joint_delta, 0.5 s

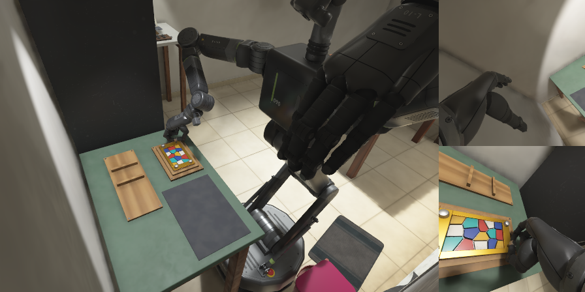R joints 90 63 -123 134 -153 82 -63, 362 -287 30, 3 -2 -100, 86 -50 3, 1, tips 17 35 105, 19 58 109, 6 45 62, -10 43 56, -22 42 51. L joints -17 138 45 60 122 -87 7, 455 400 578, 0 0 -100, -100 0 0, 96, tips 15 12 123, 21 -106 124, 4 -106 125, -13 -107 122, -28 -104 102. Torso joints 344. Base. Camera 689 528 756, -43 -63 -65, -85 52 6

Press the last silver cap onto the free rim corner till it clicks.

R494498498497494498504499t502516492i504481486m500500500r500500501l500500500 B500500500
